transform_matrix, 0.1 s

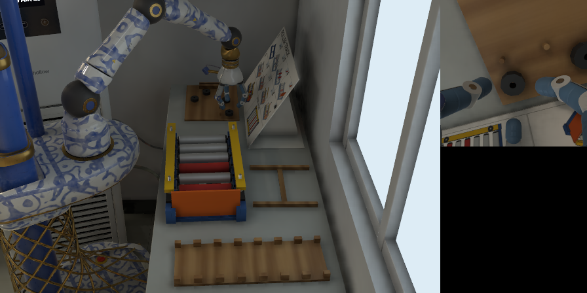R 602 47 62, 0 1 -100, 97 22 0, 51, tips 0 -33 146, 29 17 147, -29 17 146. Base. Camera -302 -1437 1071, 41 71 -57, 87 -50 0
matrix: -0.223 0.975 0.001 0.602 0.975 0.223 0.006 0.047 0.005 0.002 -1.000 0.062; gripper: 0.051; thumb: 0.000 -0.033 0.146; index: 0.029 0.017 0.147; middle: -0.029 0.017 0.146
base: 0.000 0.000 0.000

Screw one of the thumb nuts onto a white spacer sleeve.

matrix: -0.222 0.975 0.001 0.602 0.975 0.222 0.006 0.046 0.005 0.002 -1.000 0.043; gripper: 0.028; thumb: 0.000 -0.021 0.143; index: 0.014 0.008 0.142; middle: -0.014 0.008 0.141
